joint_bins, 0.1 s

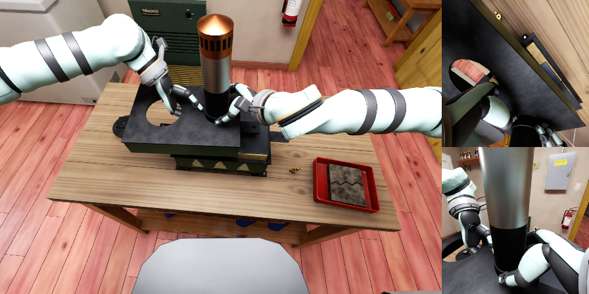R joints 70 54 -70 131 45 -68 142, 442 1 238, 6 69 -72, 100 -4 4, 51, tips 12 8 105, 20 73 105, 6 72 105. L joints 77 53 -70 93 149 -83 167, 460 42 225, -13 -95 -27, 38 -30 87, 0, tips 7 -42 99, 19 -46 105, 7 -51 108. Torso joints 268. Base. Camera 121 0 600, 52 -1 -85, -1 -100 0

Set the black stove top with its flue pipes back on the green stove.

126 135 129 129 127 133 125 115 128 128 128 128 128 128 128 128 128 131 120 127 120 128 127 129 2 128 128 128 128 128 128 128 128 128 128 128 128 128
